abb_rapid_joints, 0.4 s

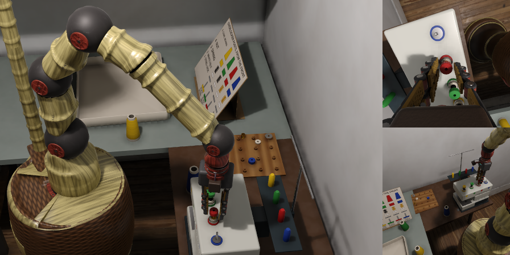R joints 48 -3 31 105 0 47 77, 342 -341 274, -1 1 -100, -82 57 1, 32. Torso joints 253. Base. Camera -168 -1185 1521, 33 65 -69, 89 -46 0
MoveAbsJ [47.8,-2.7,30.9,105.0,0.2,47.3,76.9], vmax, fine, tool0;
g_MoveTo 32.3;
Set_torso [253.4];
Set_base [0.0,0.0,0.0];

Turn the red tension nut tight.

MoveAbsJ [47.9,-2.5,30.9,104.8,0.4,47.4,25.2], vmax, fine, tool0;
Set_base [0.1,0.0,0.0];
